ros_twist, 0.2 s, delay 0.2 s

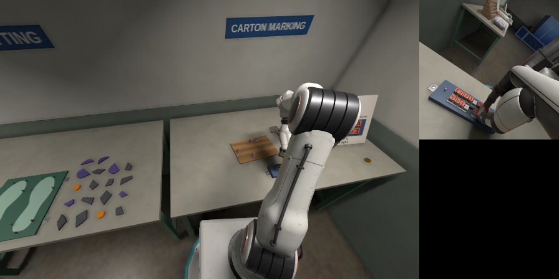R 446 -273 92, -4 -1 -100, -99 -11 4, 1, tips 22 49 176, 23 78 178, 9 64 90, -14 60 79, -31 59 72. Base. Camera 21 152 729, 67 -3 -74, -5 -100 0

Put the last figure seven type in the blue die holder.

twist: {linear: {x: 0.001, y: 0.000, z: -0.006}, angular: {x: 0.01, y: -0.01, z: -0.02}}
gripper: {position: 0.000}
thumb: {thumb_x: 0.000, thumb_y: 0.000, thumb_z: 0.000}
index: {index_x: 0.000, index_y: 0.000, index_z: 0.000}
middle: {middle_x: 0.000, middle_y: 0.000, middle_z: 0.000}
ring: {ring_x: 0.000, ring_y: 0.000, ring_z: 0.000}
little: {little_x: 0.000, little_y: 0.000, little_z: 0.000}
cmd_vel: {linear: {x: 0.000, y: 0.000}, angular: {z: 0.00}}
